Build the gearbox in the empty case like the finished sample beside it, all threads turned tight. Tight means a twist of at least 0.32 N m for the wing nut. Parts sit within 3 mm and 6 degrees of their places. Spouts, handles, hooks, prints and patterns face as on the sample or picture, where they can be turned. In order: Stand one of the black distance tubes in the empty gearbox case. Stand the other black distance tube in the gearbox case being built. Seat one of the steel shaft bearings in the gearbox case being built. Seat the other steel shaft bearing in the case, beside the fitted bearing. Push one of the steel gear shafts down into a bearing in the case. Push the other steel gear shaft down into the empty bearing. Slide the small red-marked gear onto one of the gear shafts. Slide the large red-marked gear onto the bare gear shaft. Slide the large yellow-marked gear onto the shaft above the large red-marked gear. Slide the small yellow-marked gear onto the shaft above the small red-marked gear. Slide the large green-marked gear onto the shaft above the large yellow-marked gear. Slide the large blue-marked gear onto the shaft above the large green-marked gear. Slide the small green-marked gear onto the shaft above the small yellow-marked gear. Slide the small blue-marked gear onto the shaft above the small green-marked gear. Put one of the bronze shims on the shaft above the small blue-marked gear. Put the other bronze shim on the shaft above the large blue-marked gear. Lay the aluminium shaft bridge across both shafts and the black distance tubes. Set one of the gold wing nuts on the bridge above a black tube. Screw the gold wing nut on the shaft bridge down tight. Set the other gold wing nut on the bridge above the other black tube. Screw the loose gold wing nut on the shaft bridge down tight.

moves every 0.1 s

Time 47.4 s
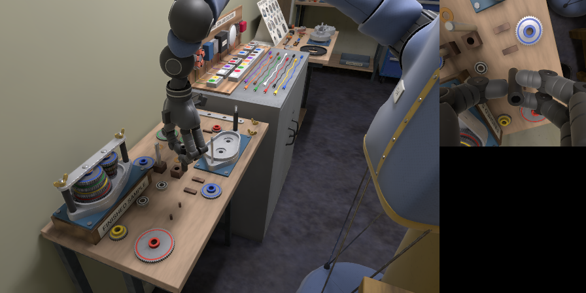C535 R477622420498600499567501426007t500484658i515513660m485513660e524498508

R527477542e525486542
R527479543e527488543
R527482543e527490542
R525485541e527492540
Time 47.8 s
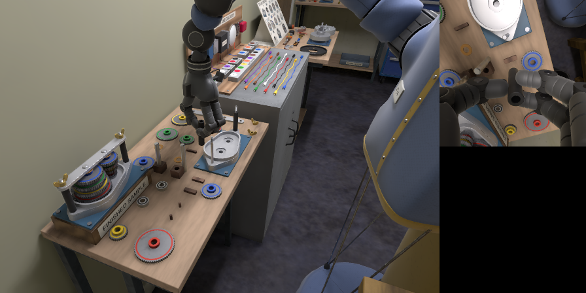C535 R488614439498600499567500426007t500484658i515513660m485513660e536492527

R522491535
R517497527
R510503515
R504506505
